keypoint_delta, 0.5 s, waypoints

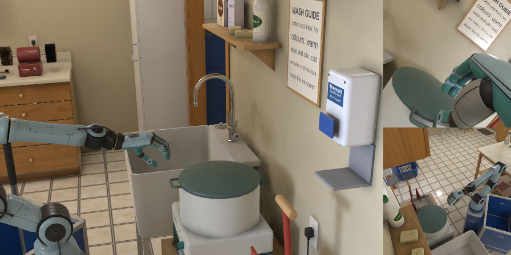R -144 723 1710, 56 82 12, 80 -57 16, 36, tips 17 29 148, 25 82 150, 5 83 149, -15 84 145, -33 85 130. Camera 1210, -1 33 94, 100 3 0

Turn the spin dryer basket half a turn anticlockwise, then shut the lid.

done
